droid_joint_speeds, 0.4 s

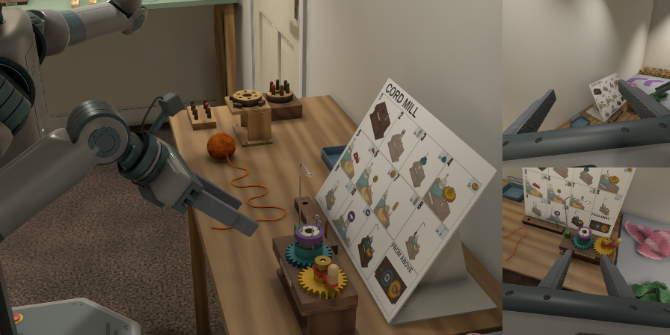R joints 125 110 -97 121 -88 71 2, 462 -585 204, 73 14 -67, 18 -98 0, 58. L joints 73 53 -17 139 -102 67 45, 499 158 469, 68 -73 -7, -72 -68 12, 128. Torso joints 570. Base. Camera 320 -1430 727, 17 87 -46, 98 -20 -2

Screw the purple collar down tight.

done
